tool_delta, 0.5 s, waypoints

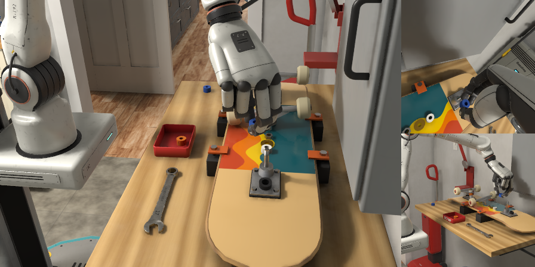R 89 396 736, 2 99 13, 37 11 -92, 15, tips 21 47 176, 34 84 178, 9 83 178, -13 58 84, -30 58 76. Base. Camera 573, -2 50 87, 100 4 0

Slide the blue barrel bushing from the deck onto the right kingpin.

R500547506508506464486t501509498i499496499m500497498r499503496l500502496
